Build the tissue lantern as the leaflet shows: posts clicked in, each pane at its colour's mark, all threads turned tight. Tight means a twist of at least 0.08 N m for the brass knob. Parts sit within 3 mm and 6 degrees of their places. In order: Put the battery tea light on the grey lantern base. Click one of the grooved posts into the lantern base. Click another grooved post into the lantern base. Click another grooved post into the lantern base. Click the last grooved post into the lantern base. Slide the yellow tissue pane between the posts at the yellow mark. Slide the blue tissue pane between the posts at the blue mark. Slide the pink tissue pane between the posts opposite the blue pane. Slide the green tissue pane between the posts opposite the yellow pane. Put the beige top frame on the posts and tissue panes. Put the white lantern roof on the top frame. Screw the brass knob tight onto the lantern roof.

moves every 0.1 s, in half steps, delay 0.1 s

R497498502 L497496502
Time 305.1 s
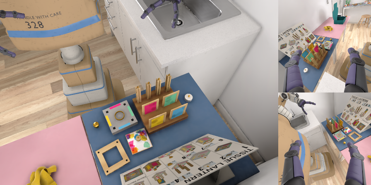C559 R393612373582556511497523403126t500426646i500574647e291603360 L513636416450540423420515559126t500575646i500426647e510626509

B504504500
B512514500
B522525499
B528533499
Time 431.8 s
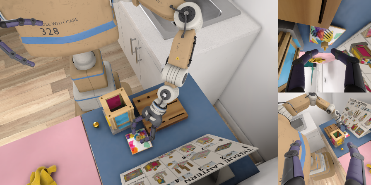C559 R412612363582556511497523403126t500426646i500574647e309603350 L491704317450575456566500425034t500526646i500475646e538619395

L499512503
L499506503
hold
hold
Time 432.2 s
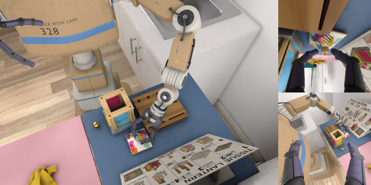C559 R412612363582556511497523403126t500426646i500574647e309603350 L491707317450574456566500425034t500526646i500475646e537621394

Lt500496500i500504500
hold
Lt500496500i500505500
Lt500496500i500504500
Lt500496500i500504500
Lt500496500i500504500
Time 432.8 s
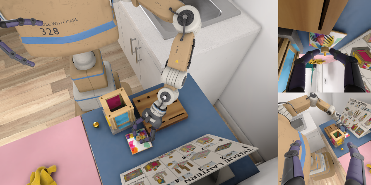C559 R412612363582556511497523403126t500426646i500574647e309603350 L491707317450574456566500425025t500521646i500479646e537621394

Lt500495500i500504500
Lt500498500i500505500
Lt500497499i500505498
Lt500492496i500514494
Lt500486494i500521491
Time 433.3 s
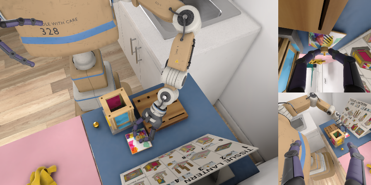C559 R412612363582556511497523403126t500426646i500574647e309603350 L491707317450574456566500425019t500518646i500483647e537621394

Lt500485494i500521491
hold
hold
L499474503
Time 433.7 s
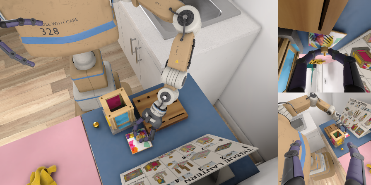C559 R412612363582556511497523403126t500426646i500574647e309603350 L491707317450574456566500425016t500516645i500484646e537621394

L499448503
L498420501
L498400501
L498390504
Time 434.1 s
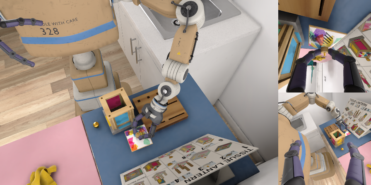C559 R412612363582556511497523403126t500426646i500574647e309603350 L491694317450574456566500425016t500516645i500484646e539615396

L495386508
L484392520500498500500
L473400536
L458420556501498502500e509456532
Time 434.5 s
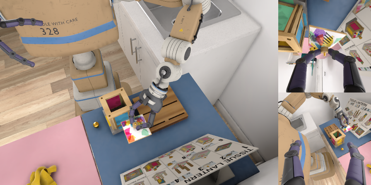C559 R412612363582556511497524403126t500426646i500574647e309603350 L489671320451574455567500426016t500516645i500484646e542603402

L445440569501496502500e509464532
L435456580500494500500e509474528
L435470583500494500500e502480518
L440488577500496500500e502488511
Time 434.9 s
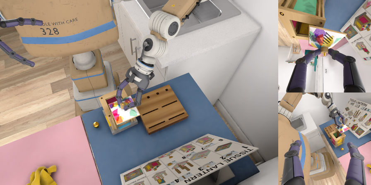C559 R412612363582556511497523403126t500426646i500574647e310603350 L477660335452574453570499429016t500516645i500484646e545595410

L452506562500498500500e496496498
L468520540e496504491
L486528516501500502500
L494522506
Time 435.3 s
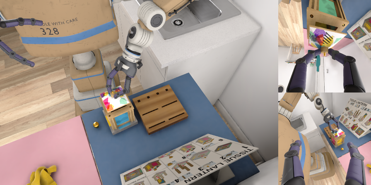C559 R412612363582556511497523403126t500426646i500574647e310603350 L468662346454574451572499430016t500516645i500484646e544594410

L499510506
L499502506
hold
L498498501
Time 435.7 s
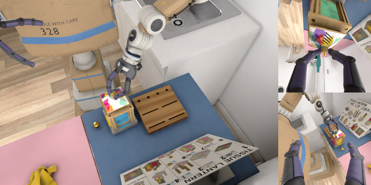C559 R412612363582556511497523403126t500426646i500574647e310603350 L468665346453574452572500430016t500516645i500484646e545596409

hold
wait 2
L503504498
L507510496502500499500
L503506498
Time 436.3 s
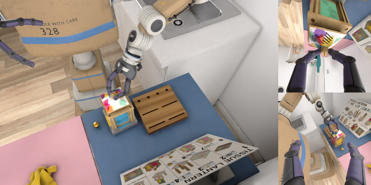C559 R412612363582556511497523403126t500426646i500574647e310603350 L468666346453574452572500430016t500516645i500484646e545596409

L500500500
L499500503
L499502503
L499504503
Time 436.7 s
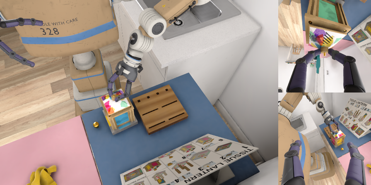C559 R412612363582556511497523403126t500426646i500574647e310603350 L469667345453575452572500430016t500516645i500484646e545597409

L499506503
L499506503
L499504503
hold
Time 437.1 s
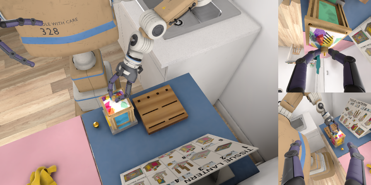C559 R412612363582556511497523403126t500426646i500574647e310603350 L469669345453575452572500430016t500516645i500484646e545598408

hold
Lt500493497i500511496
L500498500t500499500i500501500
Lt500502500i500498500
Lt500504500i500496500
